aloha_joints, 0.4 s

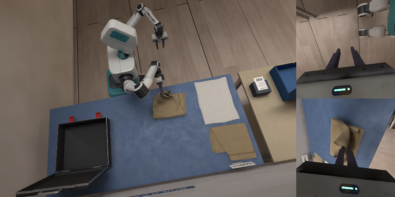R joints -26 143 45 133 -67 95 68, 319 -318 109, 7 -57 -82, 0 82 -57, 11. L joints 114 38 -89 109 113 -98 -17, 389 140 112, 0 0 -100, -100 0 0, 44. Torso joints 192. Base. Camera 268 -935 1556, -5 38 -92, 98 -16 -12
[1.983, 0.664, -1.553, 1.906, 1.967, -1.718, -0.294, 0.34, -0.455, 2.500, 0.783, 2.318, -1.178, 1.657, 1.193, 0.09, 0.192, 0.000, 0.000, 0.000]

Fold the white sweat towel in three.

[1.983, 0.664, -1.553, 1.905, 1.968, -1.718, -0.295, 0.34, -0.662, 2.517, 0.900, 2.335, -1.248, 1.675, 1.351, 0.05, 0.192, 0.000, 0.000, 0.000]
